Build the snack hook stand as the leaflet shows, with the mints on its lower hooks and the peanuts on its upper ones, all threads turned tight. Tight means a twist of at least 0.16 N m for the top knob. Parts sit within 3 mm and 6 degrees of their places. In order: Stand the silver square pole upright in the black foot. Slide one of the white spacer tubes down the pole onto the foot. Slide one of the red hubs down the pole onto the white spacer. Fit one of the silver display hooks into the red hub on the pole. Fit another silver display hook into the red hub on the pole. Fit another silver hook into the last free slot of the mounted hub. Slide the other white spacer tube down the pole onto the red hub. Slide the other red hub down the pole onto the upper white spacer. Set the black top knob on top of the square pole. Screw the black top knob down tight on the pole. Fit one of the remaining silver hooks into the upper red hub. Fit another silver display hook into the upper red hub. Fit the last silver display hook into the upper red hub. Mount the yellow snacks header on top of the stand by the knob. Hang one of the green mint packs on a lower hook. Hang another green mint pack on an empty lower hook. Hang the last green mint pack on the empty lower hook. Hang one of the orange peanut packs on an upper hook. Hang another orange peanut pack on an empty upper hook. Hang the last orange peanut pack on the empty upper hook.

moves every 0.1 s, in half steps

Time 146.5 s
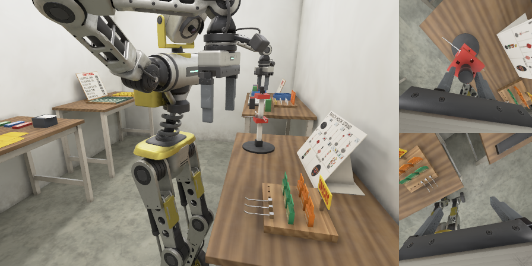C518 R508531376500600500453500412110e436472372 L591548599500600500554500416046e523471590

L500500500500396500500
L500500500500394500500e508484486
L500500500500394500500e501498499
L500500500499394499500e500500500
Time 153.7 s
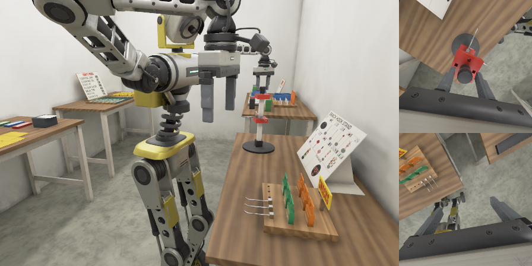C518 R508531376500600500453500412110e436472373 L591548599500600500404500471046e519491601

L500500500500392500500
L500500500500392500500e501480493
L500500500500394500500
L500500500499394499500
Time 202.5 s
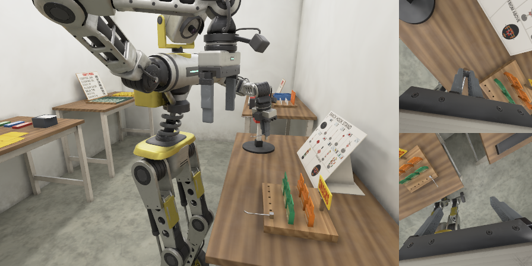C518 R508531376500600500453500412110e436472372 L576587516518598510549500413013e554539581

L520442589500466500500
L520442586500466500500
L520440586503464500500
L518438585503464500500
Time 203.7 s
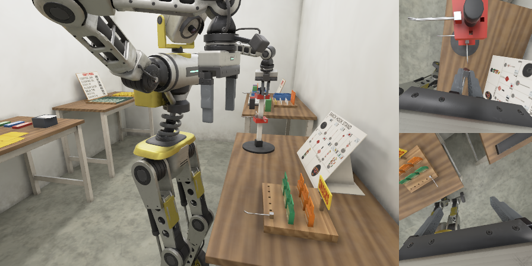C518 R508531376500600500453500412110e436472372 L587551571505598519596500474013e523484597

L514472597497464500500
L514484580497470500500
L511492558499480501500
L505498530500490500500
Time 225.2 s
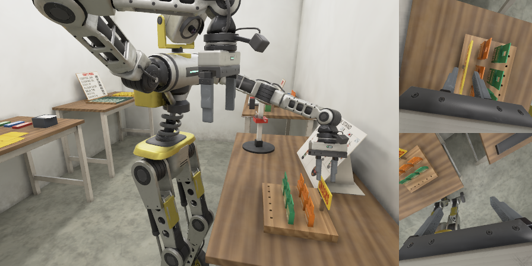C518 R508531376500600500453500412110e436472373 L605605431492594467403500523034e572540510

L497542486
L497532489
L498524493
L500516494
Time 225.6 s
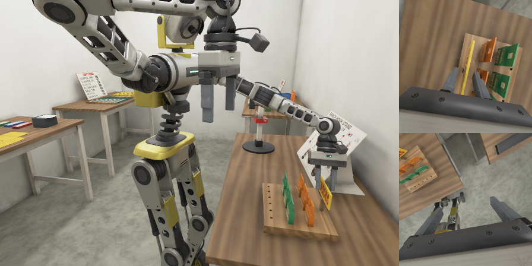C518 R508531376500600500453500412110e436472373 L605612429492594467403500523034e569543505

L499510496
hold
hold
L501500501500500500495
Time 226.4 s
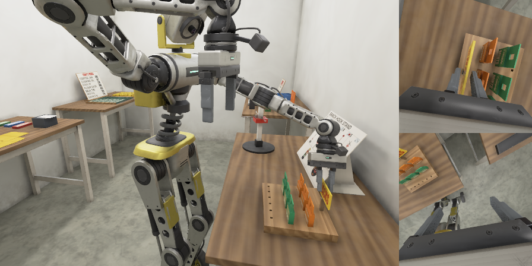C518 R508531376500600500453500412110e436472373 L605612428492594466403500523024e569544504

hold
L500500500500500500495
hold
L500500500500500500496
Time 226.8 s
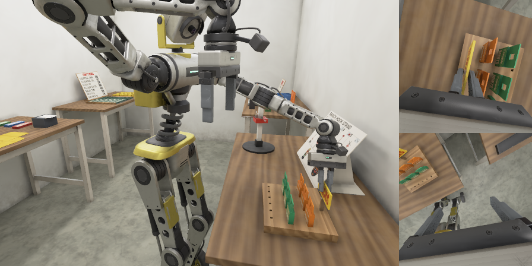C518 R508531376500600500453500412110e436472373 L605613428492594466403500523010e569544504

hold
L500500500500500500497
hold
L500500500500500500497
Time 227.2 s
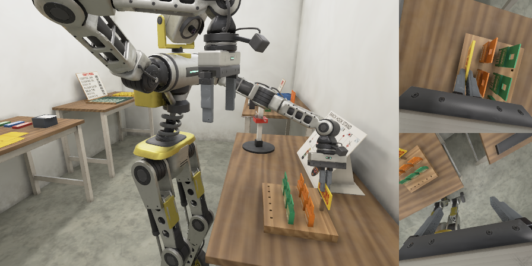C518 R508531376500600500453500412110e436472373 L605613428492594466403500523004e569544504

hold
hold
L500500500500500500505
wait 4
L500486500
L500470500
L501450499e516474515
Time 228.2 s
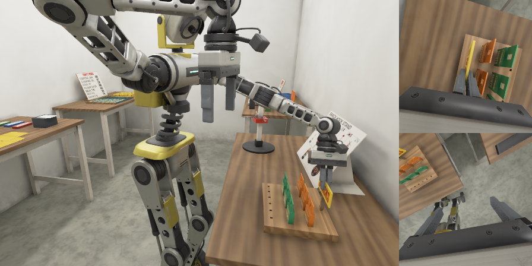C518 R508531376500600500453500412110e436472373 L605609428492594466403500523004e570543505

L501438504
L506434528496500501500
L511438552490500502500
L512442573487500504500
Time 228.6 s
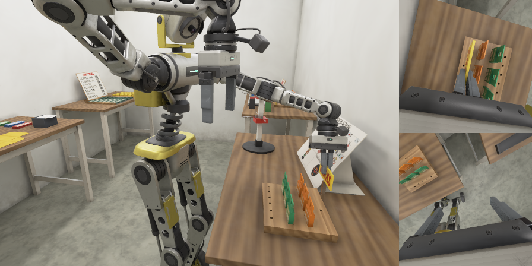C518 R508531376500600500453500412110e436472372 L606596434492593463403501523004e575538517

L510446585487500504500
L507452590486498503500
L503454592486498503500
L500458595487496504500e489486606
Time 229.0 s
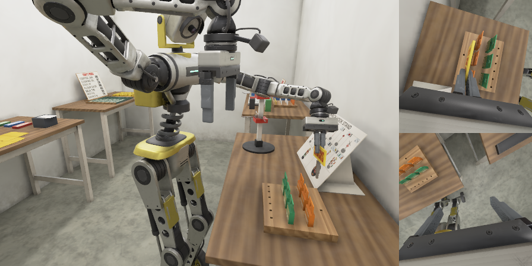C518 R508531376500600500453500412110e436472372 L608585453491588454402501521004e576537541

L500460595487496504500e480482604
L497462595486496503500e473482599
L497462595486496503500
L494464595489494503500
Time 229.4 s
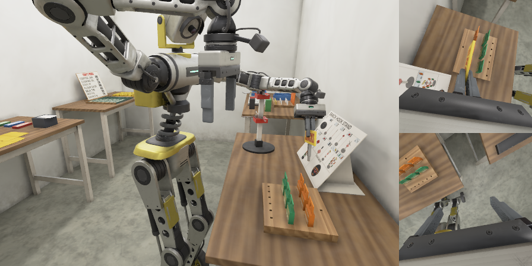C518 R508531376500600500453500412110e436472373 L607576474491583445402501518004e570533563

L494462595489494503500
L493462596489494503500
L493460596490494502500
L494460595490494502500
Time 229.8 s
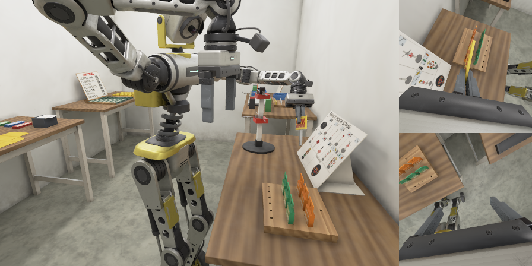C518 R508531376500600500453500412110e436472373 L606568495492578438401500513004e559526581

L494460595490494502500
L494458595493494502500
L496456593494492500500
L496454593496492501500
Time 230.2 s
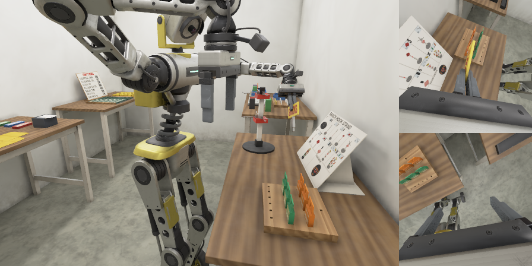C518 R508531376500600500453500412110e436472373 L605559516496574433400501507004e547515593

L496452593496494501500
L497452592497494500500
L497452592500494500500
L496450593503494500500
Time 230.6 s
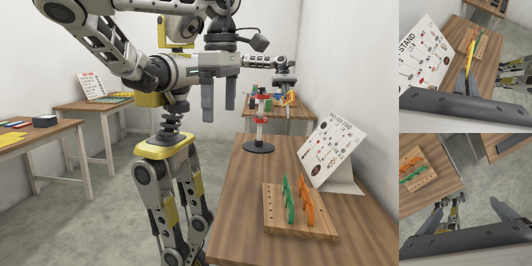C518 R508531376500600500453500412110e436472373 L604548537499572431400500502004e537505598

L494450592506494500500e466482512
L494450592508496500500
L496452593510496501500
L494454595513498501500
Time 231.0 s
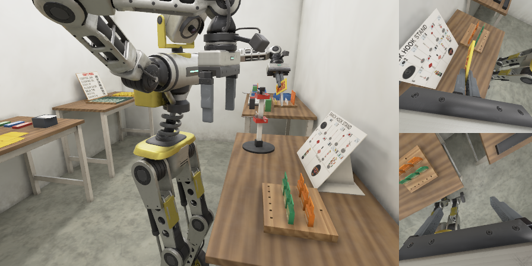C518 R508531376500600500453500412110e436472373 L603537557501576435400500498004e531501600

L493456596517498500500
L489458598521498501500
L487462599524500501500
L486468603527500501500e508484494
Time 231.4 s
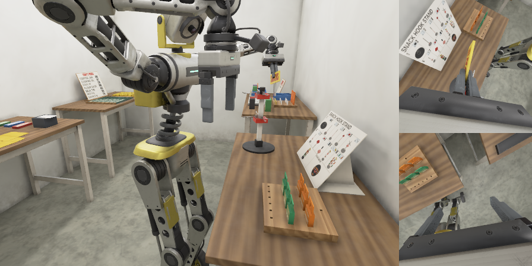C518 R508531376500600500453500412110e436472373 L600527579502585447400501498004e530500600

L484474602530502501500e503468491
L484480582527502501500e498458490
L488488558521502501500e496462490
L495494531514502500500e497478494
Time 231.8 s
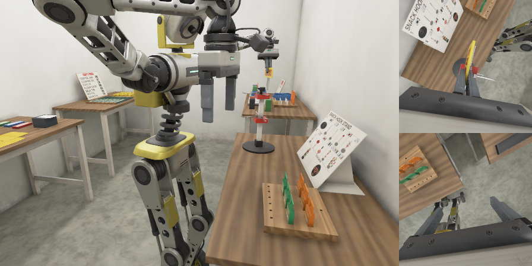C518 R508531376500600500453500412110e436472373 L597523596500593463400500499004e530492598

L500498511506500500500
hold
hold
hold
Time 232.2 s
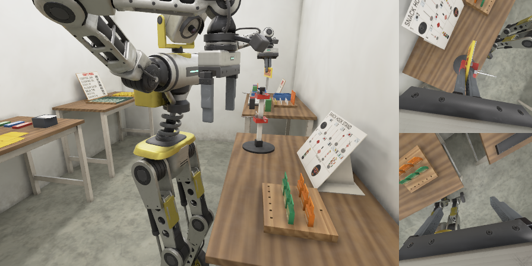C518 R508531376500600500453500412110e436472373 L597523598500594466400500499004e530491598

L501520499500502500500
L501538499
L501532499500502500500
L500516500
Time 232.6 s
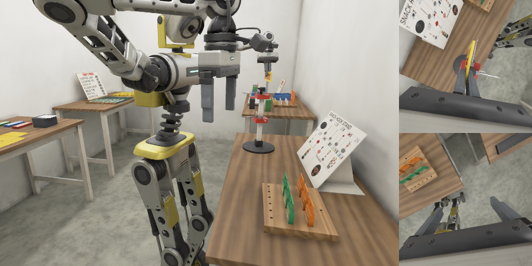C518 R508531376500600500453500412110e436472373 L597529598500594466400500500004e529493599

L500508500
L500508500
L500508500
L500506500
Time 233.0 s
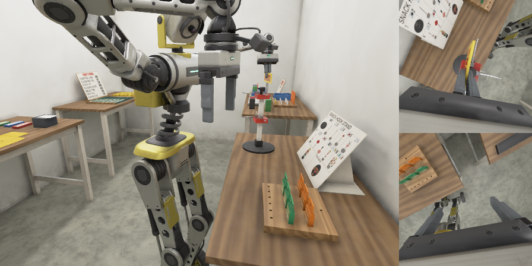C518 R508531376500600500453500412110e436472373 L597530598500594466400500500004e529494599

hold
hold
hold
L500506500
L500512500
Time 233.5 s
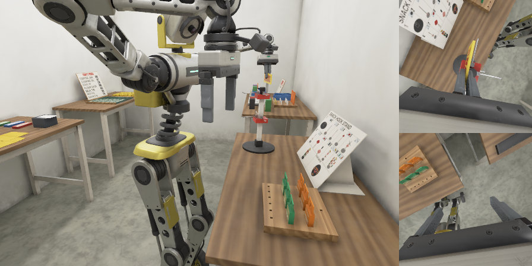C518 R508531376500600500453500412110e436472373 L597532598500594466400500500004e529494599

L500514500
L500514500
L500512500
L500510500
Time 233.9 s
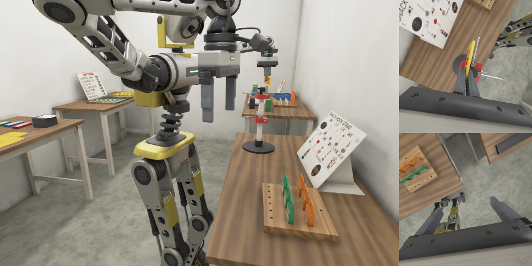C518 R508531376500600500453500412110e436472373 L597534598500594466400500500004e528494599

hold
hold
hold
L500504500500508500500
L500504500500512500500
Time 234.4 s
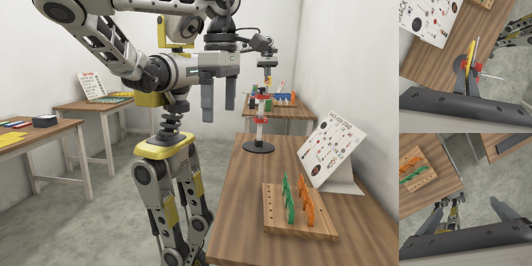C518 R508531376500600500453500412110e436472373 L597534598500594466400500502004e528495599

L500504500500508500500
L500504500500502500500
L501504501500486500500
L501504501501472501500
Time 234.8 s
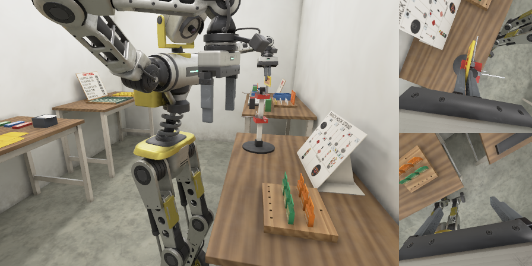C518 R508531376500600500453500412110e436472373 L597534598500594465400501502004e528495599

L500504500501478501500
L500502500500494500500
L500502500500506500500
L500504500500514500500
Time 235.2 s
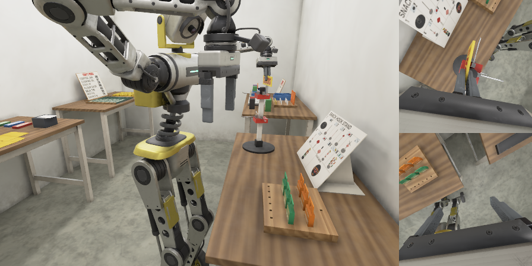C518 R508531376500600500453500412110e436472373 L597534598502594466400501495004e527494600

hold
L500504500501504501520
hold
hold
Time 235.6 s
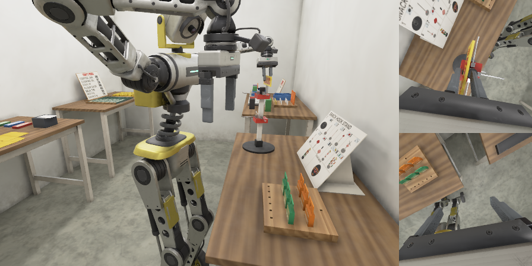C518 R508531376500600500453500412110e436472373 L597535598500594466400500499023e528494599

hold
L501496501
L500486506
L500472511
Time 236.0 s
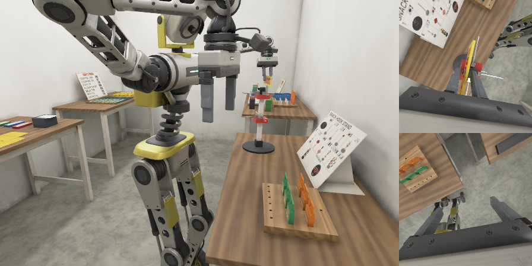C518 R508531376500600500453500412110e436472373 L597534598500594466400500499024e528494599

L500454517e514486491
L497446517e511468486
L484450502497500500500e491466492
L471462478
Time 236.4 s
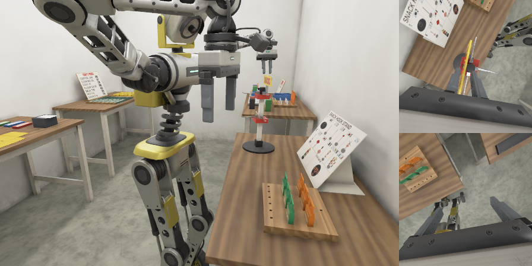C518 R508531376500600500453500412110e436472372 L596523601500594465400500499024e529489597

L458480445496500499500
L454498419494502500500
L459512402492502500500e444494509
L470522396490504502500e462498505
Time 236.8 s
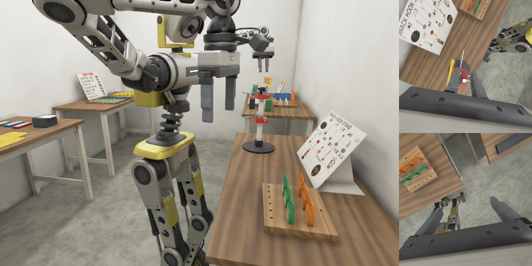C518 R508531376500600500453500412110e436472372 L587522585500592462400501500024e517487600

L480530394490506502500e482514507
L489534394490506502500
L494536394490506502500
L497538394492506500503
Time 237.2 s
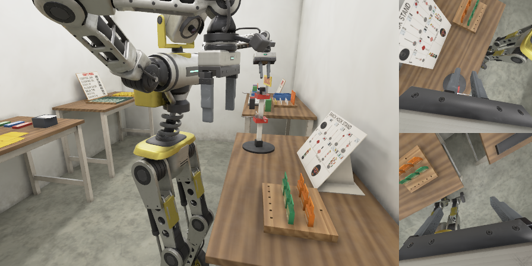C518 R508530376500600500453500412110e436472373 L584529562498590456400500505024e515490601

L498542395492508500500
L500542397492508500500
L501544401492506500500
L501546401492506500504
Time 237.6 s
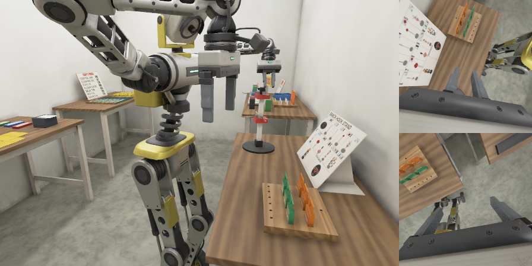C518 R508531376500600500453500412110e436472372 L584538540495587451400500510027e523494601

L501546401493506502500
L503546402494506500500
L503550402494508500500
L501552404494508500504
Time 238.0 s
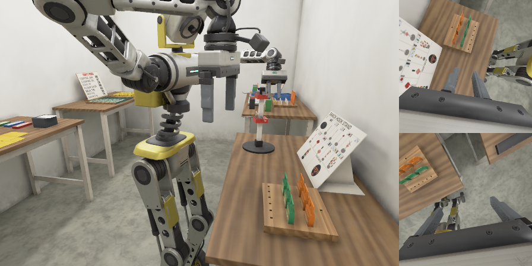C518 R508531376500600500453500412110e436472373 L584547521492585448401500514031e537504598

L501552407494506500500
L501554407496504499500
L500556408497504500500
L500558408497506500500
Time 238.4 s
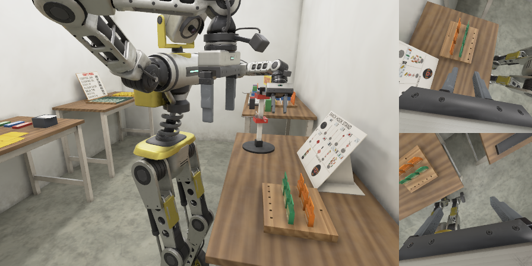C518 R508531376500600500453500412110e436472373 L584561497489583446402500520035e552521588

L500562411497506500500
L497564414
L497566417500502500500
L497570419500504500500
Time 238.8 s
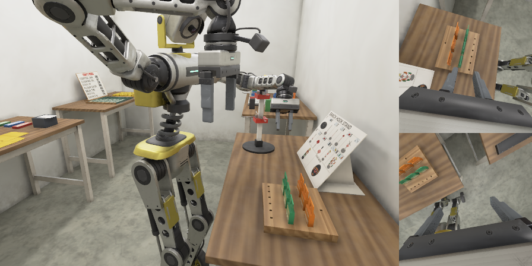C518 R508531376500600500453500412110e436472373 L584573480487583445403500523035e562536574

L496574421
L495576425501502499500
L493580429504500499500
L492584434506500497500
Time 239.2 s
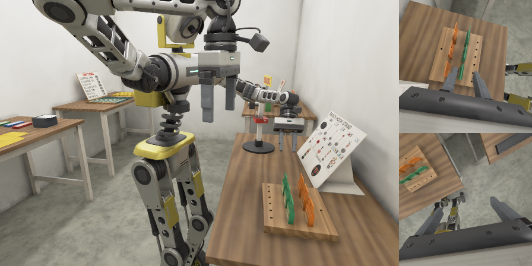C518 R508531376500600500453500412110e436472373 L582592461486583447403499525035e565548558

L491588438506498497500
L491586446506498497500
L491572461506498497500
L494554475504498499500
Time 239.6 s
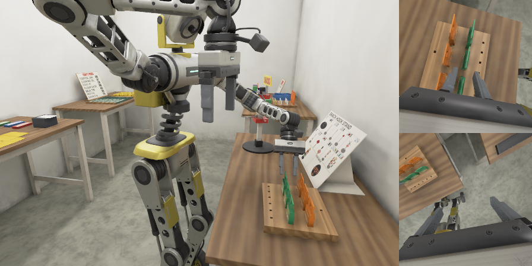C518 R508531376500600500453500412110e436472373 L581608450487586450403500524035e564557545

L496528487
L500508497
hold
hold
hold
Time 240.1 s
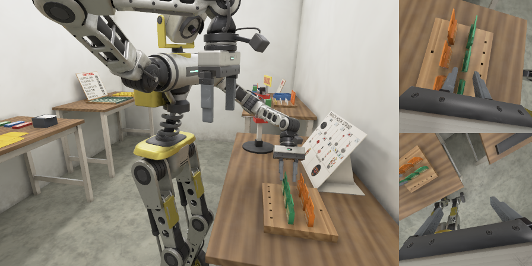C518 R508531376500600500453500412110e436472372 L580613448488586451403500523035e564558543

L498518490501500499500
L495536482
L493542476
L495538479
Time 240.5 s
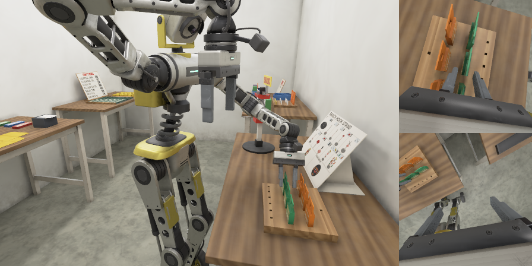C518 R508531376500600500453500412110e436472372 L579619445489587452403500524035e562561539

L496532485
L497524489
L498514490
L500508494
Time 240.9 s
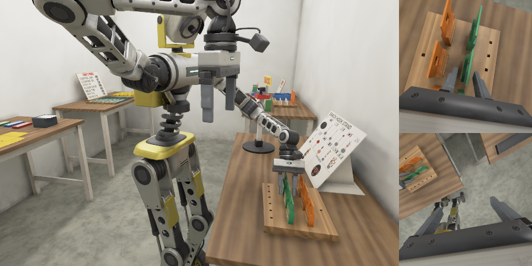C518 R508531376500600500453500412110e436472373 L578625442489587452403500524035e561563535

hold
hold
L500500500500500500497
L500500500500500500496
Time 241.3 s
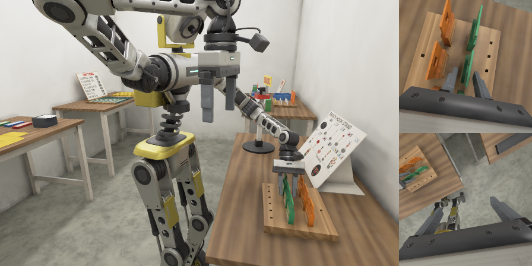C518 R508531376500600500453500412110e436472373 L578625442489587451403500524033e561563535

L500500500500500500497
hold
L500500500500500500497
hold
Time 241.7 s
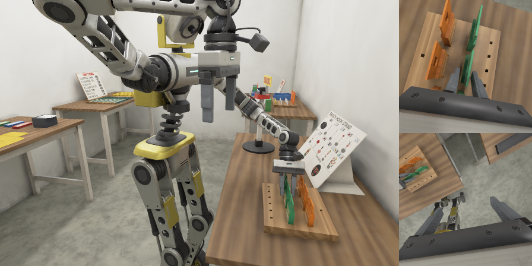C518 R508531376500600500453500412110e436472372 L578625442489587451403500524027e561563535

L500500500500500500497
hold
L500500500500500500497
hold
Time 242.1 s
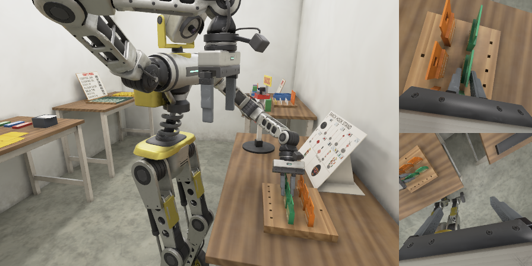C518 R508531376500600500453500412110e436472373 L578625442489587451403500524021e561563535

L500500500500500500497
hold
L500500500500500500497
hold
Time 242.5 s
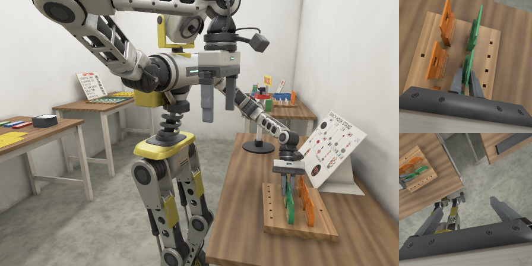C518 R508531376500600500453500412110e436472373 L578625442489587451403500524016e561563535

L500500500500500500497
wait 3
L500486500e509490503
L500470500
L500452500
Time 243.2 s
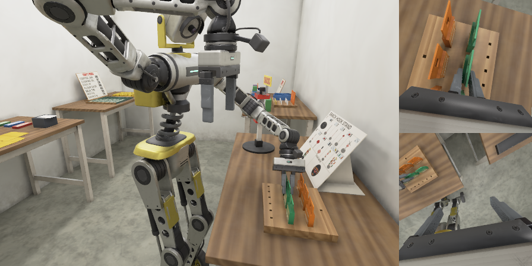C518 R508531376500600500453500412110e436472372 L578622442489587452403501524015e562561536

L499442501500498500500
L486436509500488500500
L472438520500476500500
L472442532499470501500
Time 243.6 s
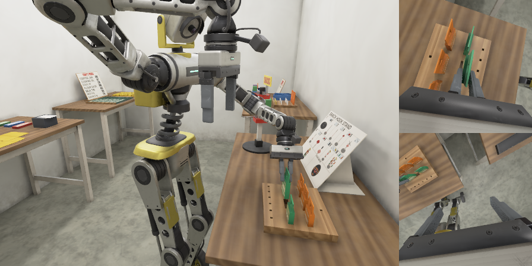C518 R508531376500600500453500412110e436472372 L575609444494587451401501514015e564558541

L482444541499466501500
L494448550501464501500
L504454557501464501500
L514460566500464500500
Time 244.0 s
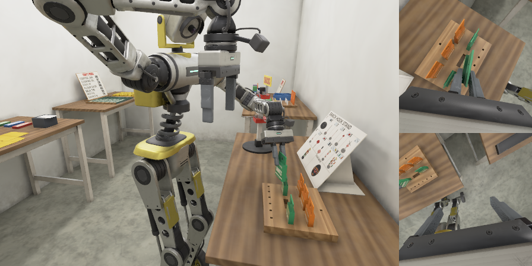C518 R508531376500600500453500412110e436472372 L574598454507587451401501488015e563556553

L519464575500464500500
L525468580501464501500
L527472584501466501500
L527476590501466501500
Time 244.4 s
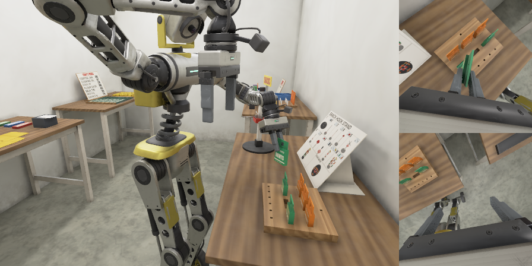C518 R508531376500600500453500412110e436472372 L579590472519587455408501462015e559549568

L527478596501464501500
L524480599501464501500
L521482602501464501500
L518486602501466501500
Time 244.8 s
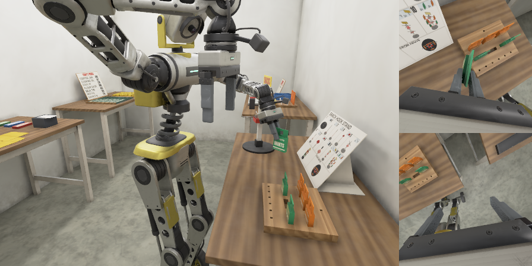C518 R508531376500600500453500412110e436472372 L584586493530588462421500438015e552534585

L516488604503466503500
L511492606503464503500
L509494606501464501500
L504498605501464501500e455384520
